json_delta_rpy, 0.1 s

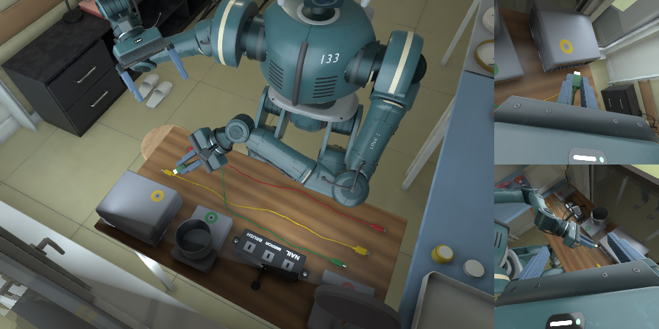R 308 -289 348, 38 66 -64, 87 -50 0, 110. L 381 -236 130, 41 -67 -62, -52 -73 45, 16. Base. Camera 797 154 936, -50 -24 -83, -38 92 -3

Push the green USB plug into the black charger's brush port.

{"left": {"position": {"x": 2.8, "y": 15.6, "z": 3.5}, "rotation": {"roll": -0.6, "pitch": 5.5, "yaw": 5.5}, "grip": 0.00}}
